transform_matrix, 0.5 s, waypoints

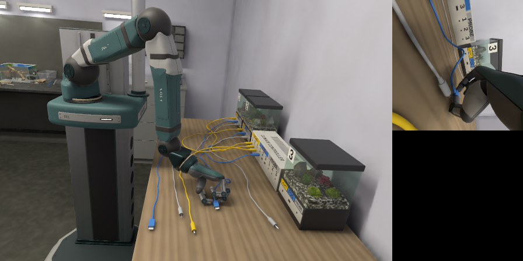R 333 483 4, 57 23 -79, -6 97 23, 4, tips 17 33 106, 18 59 109, 7 43 68. Base. Camera 986 368 491, -93 5 -35, 2 100 8
matrix: -0.822 -0.063 0.566 0.333 0.083 0.970 0.229 0.483 -0.564 0.235 -0.792 0.004; gripper: 0.004; thumb: 0.017 0.033 0.106; index: 0.018 0.059 0.109; middle: 0.007 0.043 0.068
base: 0.000 0.000 0.000

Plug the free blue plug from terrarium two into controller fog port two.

matrix: -0.821 -0.062 0.567 0.333 0.084 0.970 0.227 0.478 -0.564 0.234 -0.792 0.023; gripper: 0.000; thumb: 0.019 0.045 0.099; index: 0.021 0.045 0.100; middle: 0.007 0.043 0.063
base: 0.000 0.000 -0.001
